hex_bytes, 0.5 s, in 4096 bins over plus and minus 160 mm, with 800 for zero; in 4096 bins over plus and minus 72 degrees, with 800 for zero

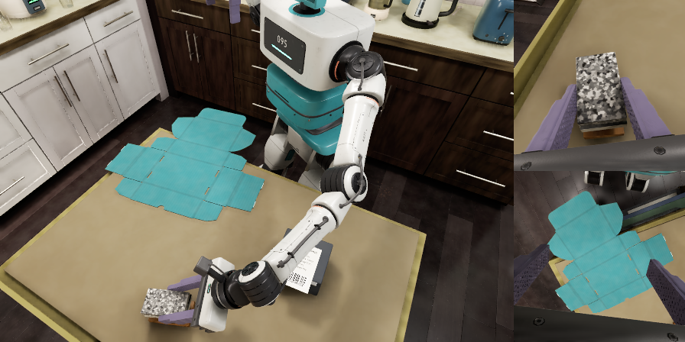R -92 333 871, 0 100 0, 53 0 -85, 128. L -193 718 248, -76 64 9, 10 -1 99, 55. Base. Camera 1632, 0 75 67, 100 0 0

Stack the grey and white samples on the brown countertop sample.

8008008008008008000007237E989A7F980281568E800800800
